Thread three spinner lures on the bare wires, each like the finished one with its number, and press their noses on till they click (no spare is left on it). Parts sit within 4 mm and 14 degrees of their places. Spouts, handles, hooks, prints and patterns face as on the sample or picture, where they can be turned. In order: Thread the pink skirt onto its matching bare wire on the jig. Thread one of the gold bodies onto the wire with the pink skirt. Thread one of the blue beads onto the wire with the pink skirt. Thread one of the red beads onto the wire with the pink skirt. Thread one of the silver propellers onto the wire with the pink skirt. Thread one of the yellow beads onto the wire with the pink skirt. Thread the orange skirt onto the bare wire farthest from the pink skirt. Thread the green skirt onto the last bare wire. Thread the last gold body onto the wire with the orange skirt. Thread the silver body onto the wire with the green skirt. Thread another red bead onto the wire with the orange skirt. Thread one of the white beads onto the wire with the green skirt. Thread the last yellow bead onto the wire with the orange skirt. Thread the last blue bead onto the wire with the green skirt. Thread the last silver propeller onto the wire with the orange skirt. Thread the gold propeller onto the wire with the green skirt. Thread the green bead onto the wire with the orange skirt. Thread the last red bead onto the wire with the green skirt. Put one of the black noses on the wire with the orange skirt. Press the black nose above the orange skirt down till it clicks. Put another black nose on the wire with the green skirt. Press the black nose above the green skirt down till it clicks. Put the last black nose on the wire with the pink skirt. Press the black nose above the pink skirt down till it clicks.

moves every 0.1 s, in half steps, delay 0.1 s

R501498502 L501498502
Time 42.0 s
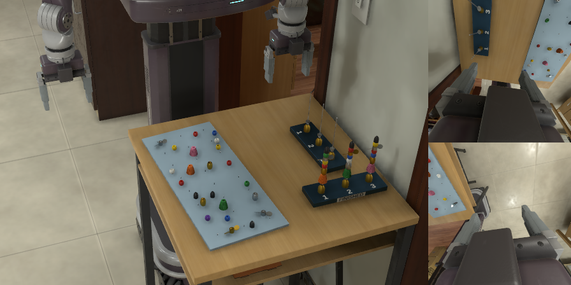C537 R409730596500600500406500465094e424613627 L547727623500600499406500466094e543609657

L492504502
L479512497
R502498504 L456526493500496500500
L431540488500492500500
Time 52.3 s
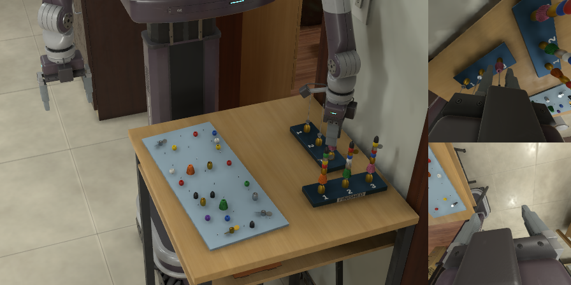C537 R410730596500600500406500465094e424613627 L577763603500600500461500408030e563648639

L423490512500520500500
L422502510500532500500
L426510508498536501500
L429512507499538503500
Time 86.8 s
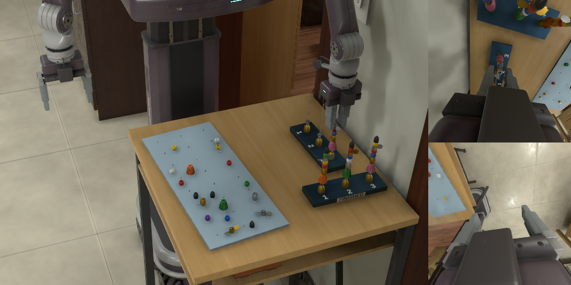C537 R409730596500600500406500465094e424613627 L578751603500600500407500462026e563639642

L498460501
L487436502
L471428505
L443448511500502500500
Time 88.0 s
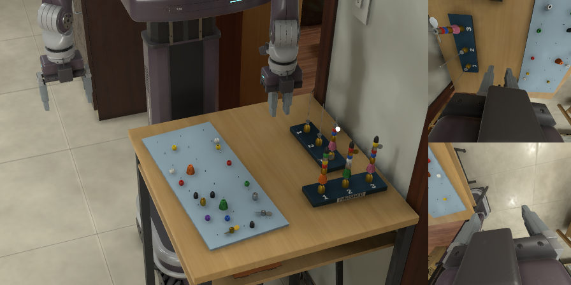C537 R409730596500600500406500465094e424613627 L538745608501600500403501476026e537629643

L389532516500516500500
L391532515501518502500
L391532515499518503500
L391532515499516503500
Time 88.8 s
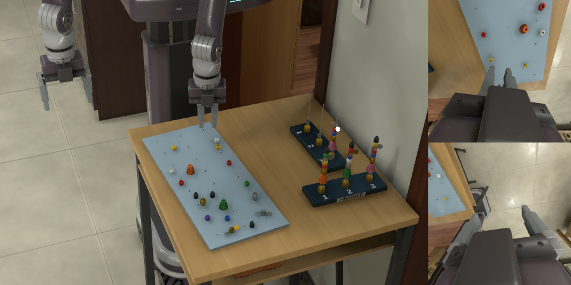C537 R409730596500600500406500465094e424613627 L492759613501600500400501500023e506642644

L406546514501508502500
L437546512501506502500
L467540506
L490524503
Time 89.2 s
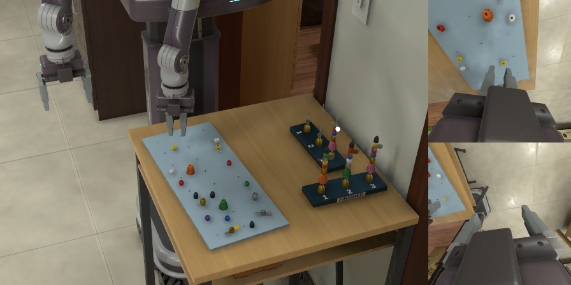C537 R409730596500600500406500465094e424613627 L473768616501600501400501507023e493652646

hold
hold
hold
L499508503
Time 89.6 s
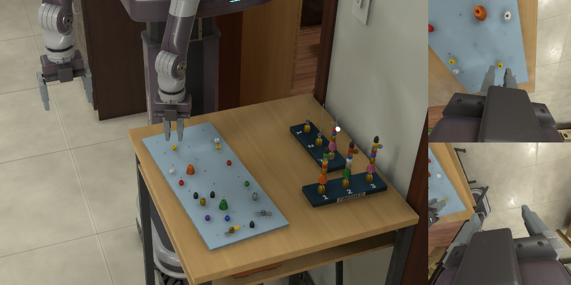C537 R409730596500600500406500465094e424613627 L472771616500600501400500507023e493656646

L501520502
L501530502
L501534502
L502530504498500501500
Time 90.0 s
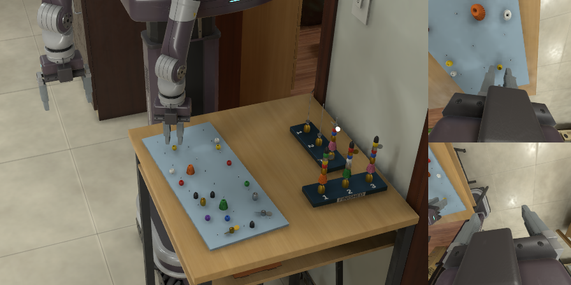C537 R409730596500600500406500465094e424613627 L472775615500600501400500507023e492659645

L502518504
L501506502
hold
hold
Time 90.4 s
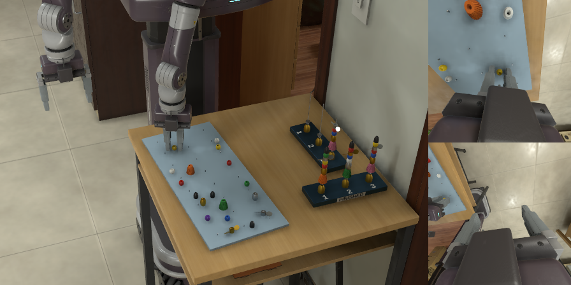C537 R409730596500600500406500465094e424613627 L472780616500600500400500507023e492664645

L501498502500500500487
hold
hold
L502498504500500500497
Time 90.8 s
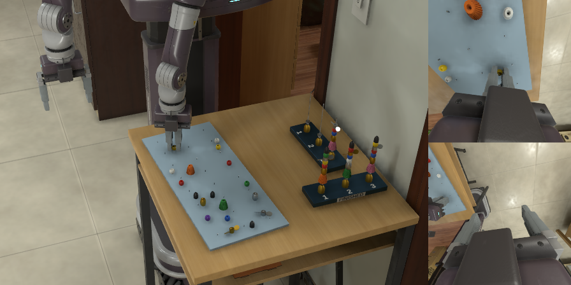C537 R409730596500600500406500465094e424613627 L472780616500600500400500507013e492664645

hold
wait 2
L503482501
L511462499
L537442497
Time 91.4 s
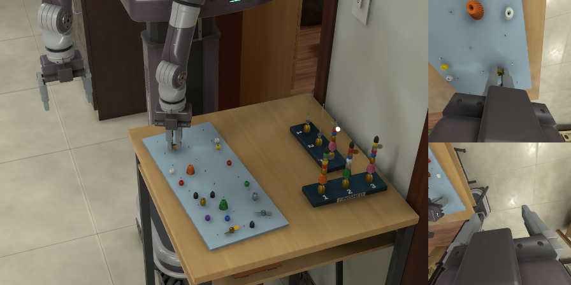C537 R409730596500600500406500465094e424613627 L472778615500600500400500507013e492662645

L565432496500502500500
L590442492500504500500
L605456490500508500500
L612466491502510499500
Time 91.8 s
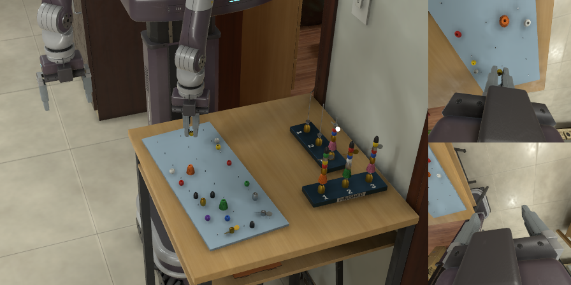C537 R409730596500600500406500465094e424613627 L490765613499600499401499510013e504646642

L614468491501512497500
L614466490499512498500
L614466490501512497500
L614468490502512499500
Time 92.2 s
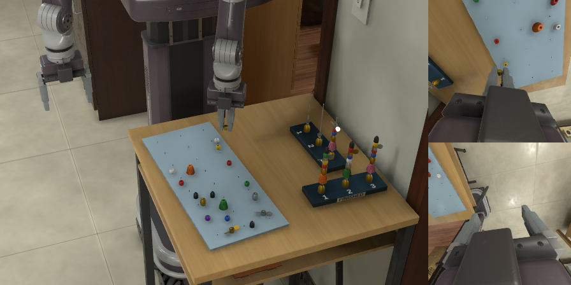C537 R409730596500600500406500465094e424613627 L513758611499600500402500519013e520638640

L614468490502512499500
L614466490499512498500
L614466490499512498500
L615468489499512498500
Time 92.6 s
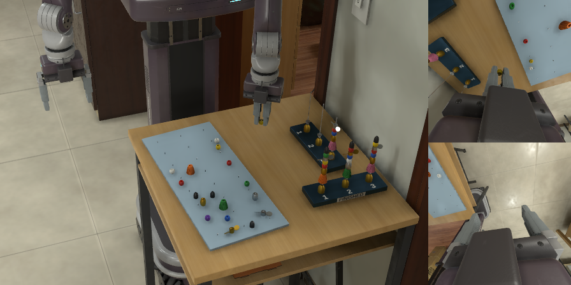C537 R409730596500600500406500465094e424613627 L536751608499600499404499527013e537633640

L616468491502512499500
L614468490501512497500
L614468490499512498500
L614468490499510498500
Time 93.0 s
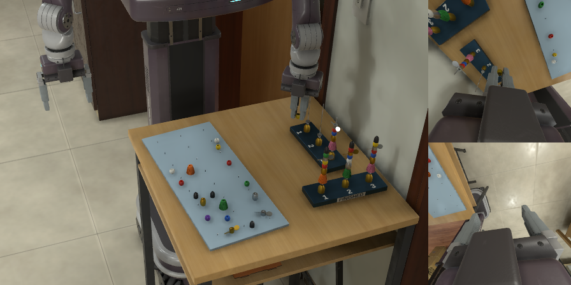C537 R409730596500600500406500465094e424613627 L560745606499600500407500536013e552630643

L607468491502506499500
L584474493501504497500
L556484496
L529492499
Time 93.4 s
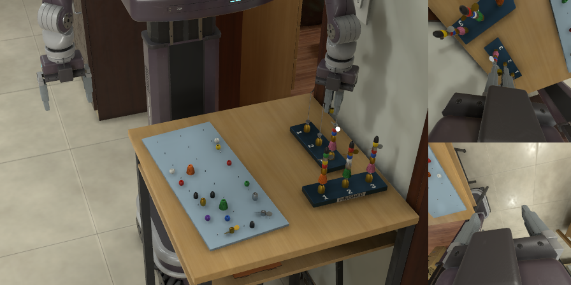C537 R410730596500600500406500465094e424613627 L577740604500600500408500539013e561630645

L512496501500500500500
hold
hold
L500508500
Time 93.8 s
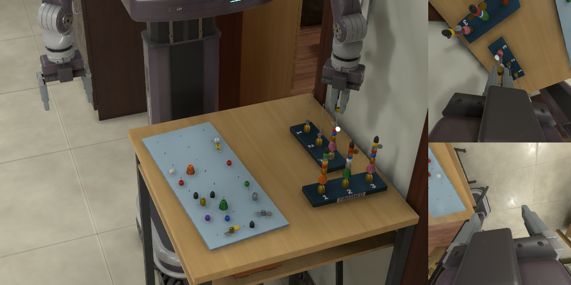C537 R409730596500600500406500465094e424613627 L578740604500600500408500539013e562630645

L500518500
L500524500
L500522500
L499522503
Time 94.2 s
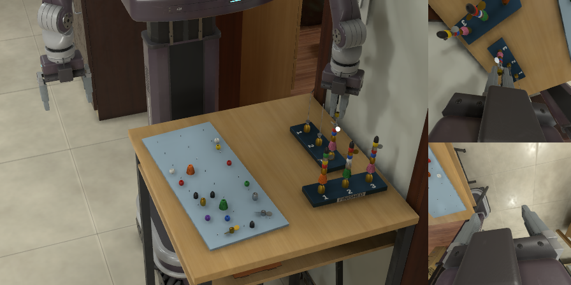C537 R409730596500600500406500465094e424613627 L578744603500600500408500539013e562633644

L500524504
L500524504
L501520502500500500514
hold
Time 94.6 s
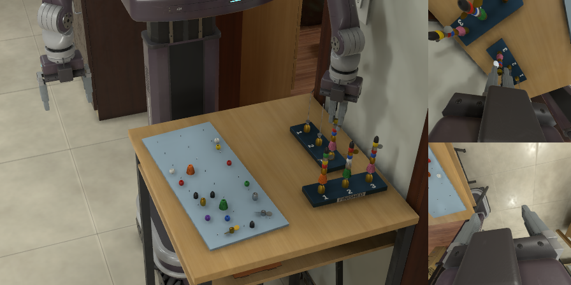C537 R409730596500600500406500465094e424613627 L578749603500600500408500539013e563637642

hold
hold
hold
hold
L500482504
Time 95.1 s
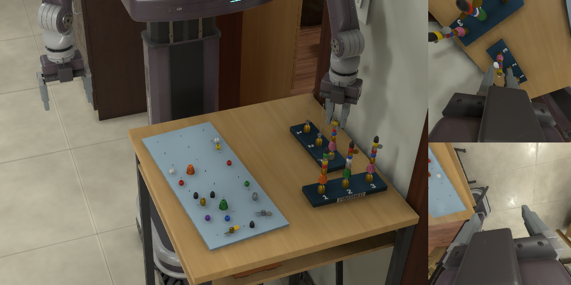C537 R409730596500600500406500465094e424613627 L578749603500600500408500539027e563638642

L496464506
L482448513
L464444527500496500500
L444462540500486500500
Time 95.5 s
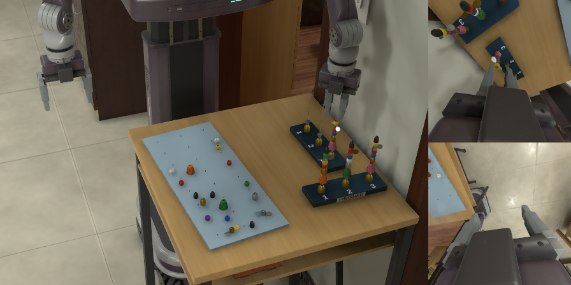C537 R409730596500600500406500465094e424613627 L576742605500600500408500538027e561632644

L433490549500474500500
L431508550500466500500
L436514546500462500500
L439514544501462502500
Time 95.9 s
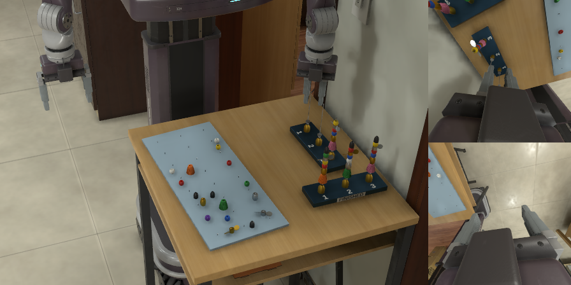C537 R409730596500600500406500465094e424613627 L562740614501600500402501520027e554623648

L441514543501462502500
L441514543500460500500
L440514546500460500500
L442514545501462502500
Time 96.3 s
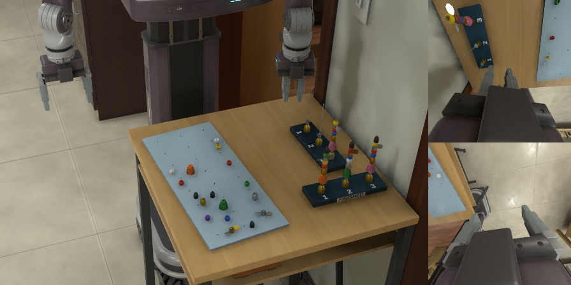C537 R409730596500600500406500465094e424613627 L550743623501600500400501491027e546622648

L441514543499462503500
L441514543498462501500
L441514543500460500500
L441514543500460500500
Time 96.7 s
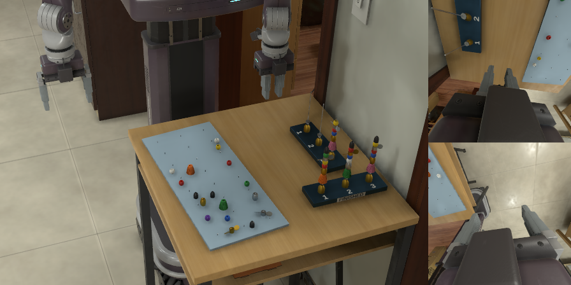C537 R409730596500600500406500465094e424613627 L535747633501600500408501460027e535623649

L441516543501462502500
L441516543500462500500e453512508
Re498498496 L442518545500462500500e450516525
Re496498493 L440524546500464500500e448526540
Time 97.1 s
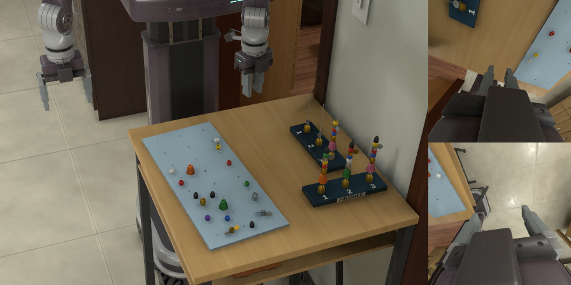C537 R409730596500600500406500465094e424613627 L524751640500600500421500439027e527624650

Re496498493 L439532544499468498500e447534542
L456538533500478500500
L477534516
L492520506
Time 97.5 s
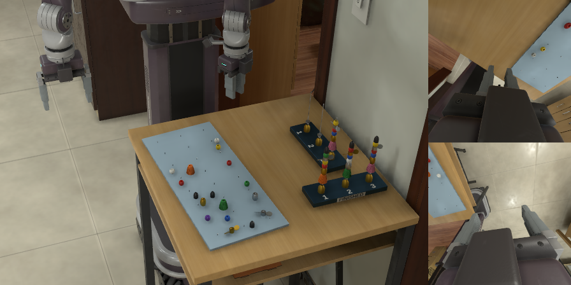C537 R409730596500600500406500465094e424613626 L514758648500600500434501425027e517631656

Re499500498 Le502508517
hold
hold
hold
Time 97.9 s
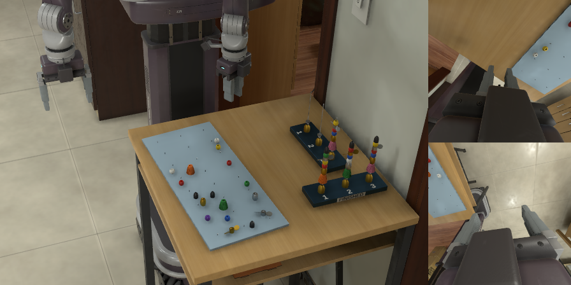C537 R409730596500600500406500465094e424612626 L513759648500600500434500425027e517634657

B500500506
B499500517
B499501529
B499501541
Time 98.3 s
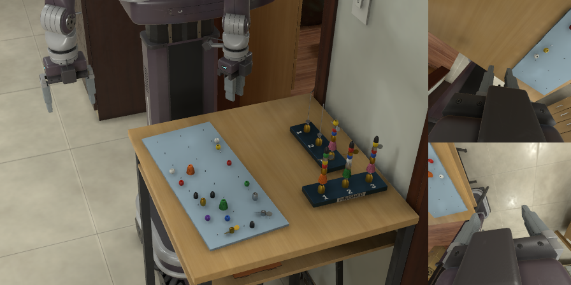C537 R413730594500600500407500462094e425613625 L515759649500600500436500423027e518634658

B498501551
B498501561
B498502569
B497502574
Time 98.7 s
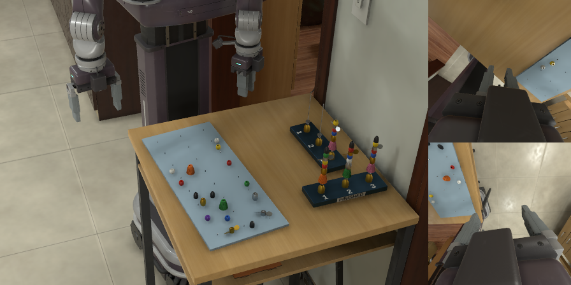C537 R432730585500600500414500448094e438612618 L524759656500600500449500414027e524634664

B497502578
B497501580
B497501580
B497502578
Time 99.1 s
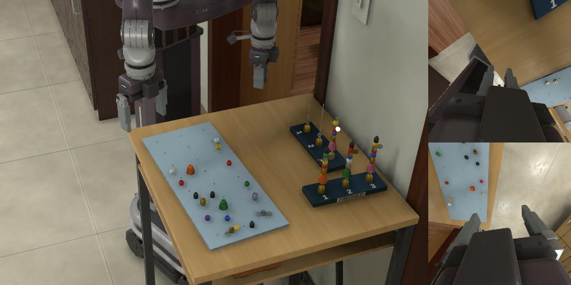C537 R461730577500600501428500430094e459612611 L535759667500600500470500405027e533634675

B498502574
B498502568
B498501561
B498501551
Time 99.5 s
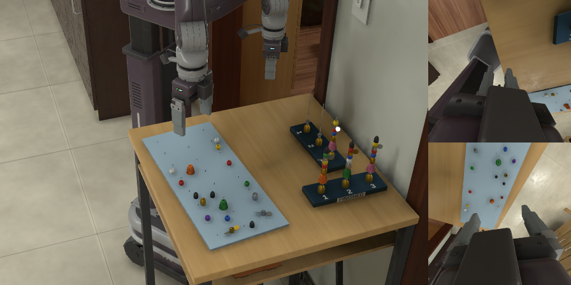C537 R490730576500600501445500417094e481613609 L542759679500600500491500400027e539634688

B498501541
B499501529
B499500517
hold
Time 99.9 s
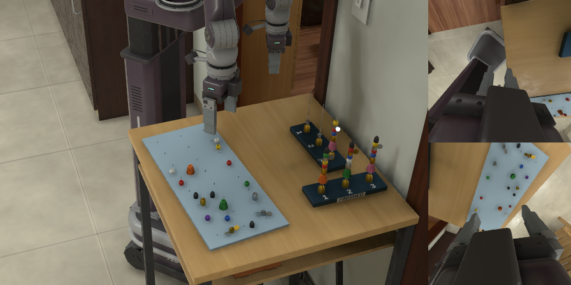C537 R504730578500600500454500411094e493613610 L545759686500600500502500400027e541634695

hold
hold
hold
hold
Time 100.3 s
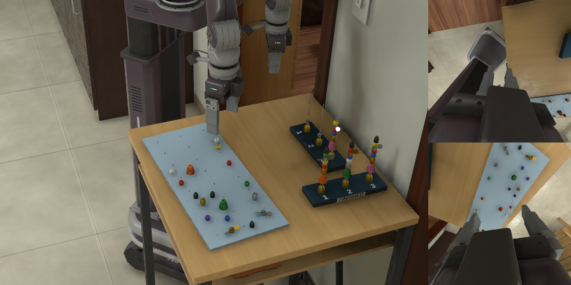C537 R504730578500600501455500411094e494613610 L545759686500600500502500400027e541634696

R493508508
R484524513
R471546522500498500500
R459562530
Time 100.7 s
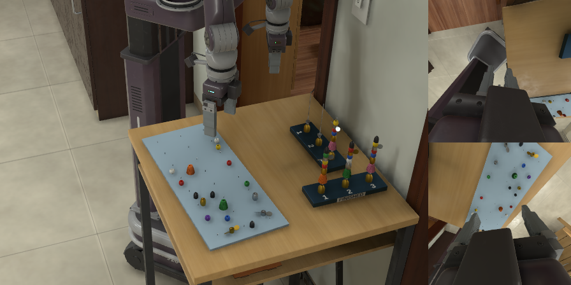C537 R502734579500600500455500411094e494614609 L545759687500600500502500400027e541634696

R453574535500496500500
R451576536498496501460
R451578536498496501460
R453580535497498499460
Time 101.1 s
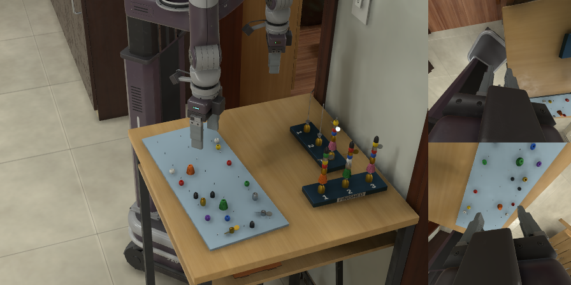C537 R492750586500600501457500410061e490624602 L545759687500600500502500400027e541634696

R458580532499498498476
R464576527500496500500
R477558516
R489538510
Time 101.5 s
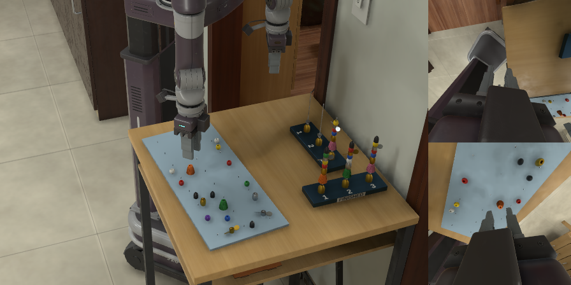C537 R484767591500600501459501409030e485639595 L545759687500600500502500400027e541634696

R498518505
hold
hold
hold
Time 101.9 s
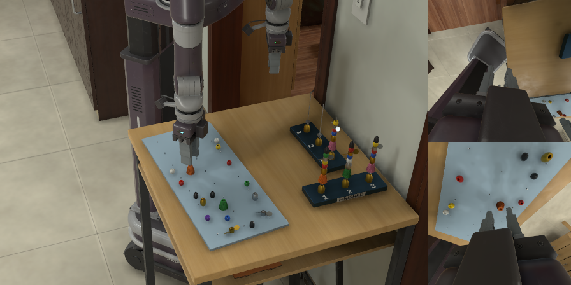C537 R484770592500600500459500409030e484644594 L545759687500600500502500400027e541634696

hold
hold
R499496503
hold
R499496503
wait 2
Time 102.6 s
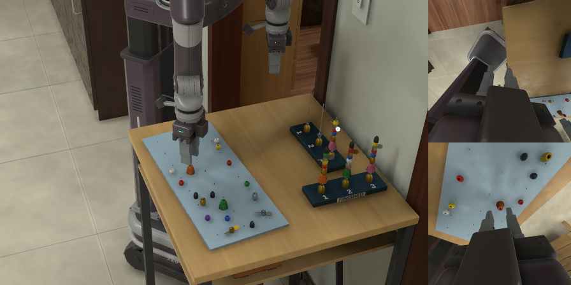C537 R484770592500600500459500409030e484644594 L545759687500600500502500400027e541634696

hold
R501514502
R502528499
R500532500
R500524500
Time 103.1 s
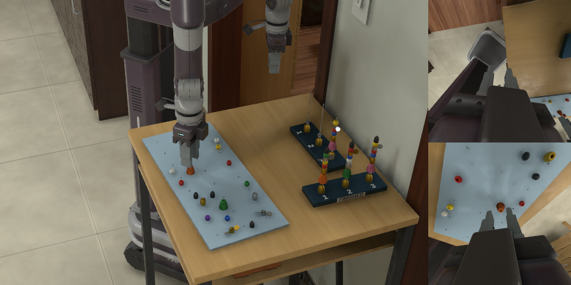C537 R484773592500600500459500409030e484647593 L545759687500600500502500400027e541634696

R499512503
R499502503
hold
R499498503497500499481
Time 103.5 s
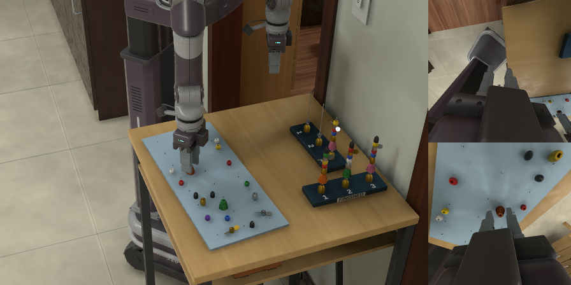C537 R484777592500600500459500409030e484650592 L545759687500600500502500400027e541634696

hold
R501498502500500500500
R500498500500500500497
hold
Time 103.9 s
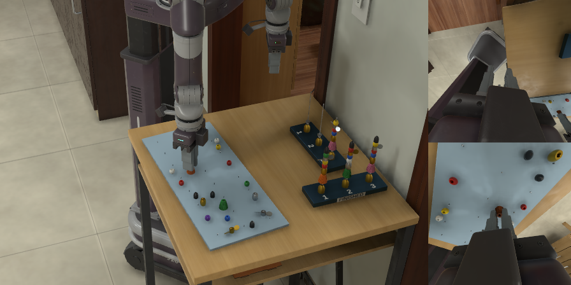C537 R484777592500600500459500409012e484650592 L545759687500600500502500400027e541634696

R499498503
hold
hold
hold
R502480504
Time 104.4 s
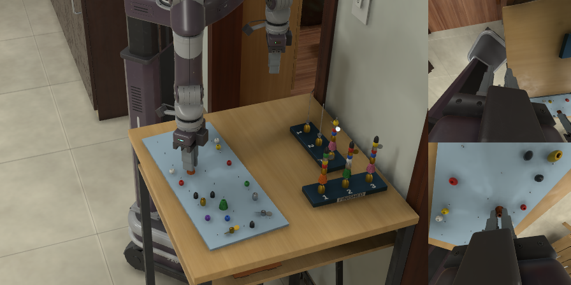C537 R484777592500600500459500409012e484650592 L545759687500600500502500400027e541634696

R508460507
R530440519
R554430531500498500500
R577436542500494500500
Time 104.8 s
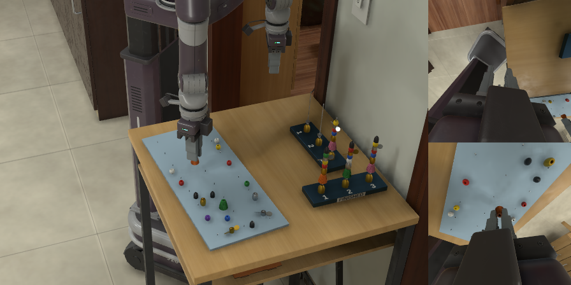C537 R490766595500600499460499408012e490639597 L545759687500600500502500400027e541634696

R591450551502492499500
R595458555502490499500
R596460557502488499500
R596462557502488499500
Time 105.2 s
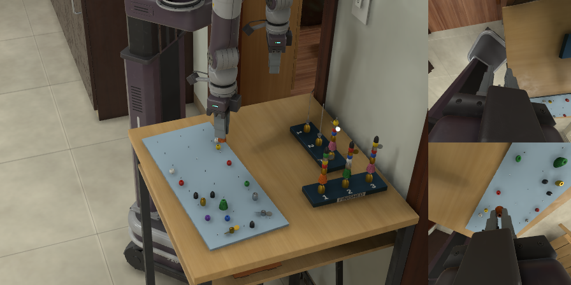C537 R507757604500600499465499406012e504632605 L545759687500600500502500400027e541634696

R595462555501488497500
R595460555501488497500
R596460557502488499500
R596460557500488500500
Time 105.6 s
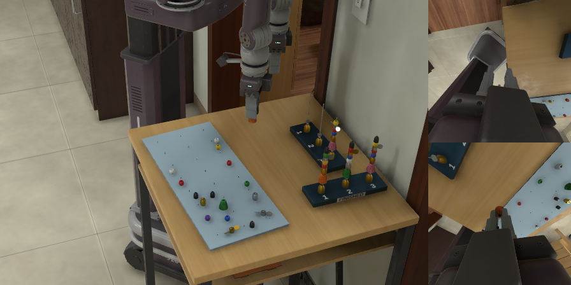C537 R527749615500600500473500404012e519625620 L545759687500600500502500400027e541634695

R598460556500488500500
R598460556500488500500
R599460558502488499500
R596460557501490497500
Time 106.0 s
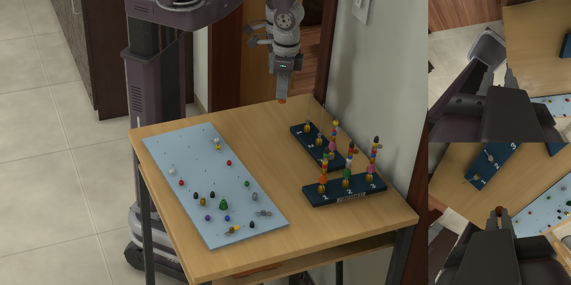C537 R549740627499600499483499402012e529618638 L545759687500600500502500400027e541634696

R590462553501492497500
R571472543
R548482529502498499500
R523490515
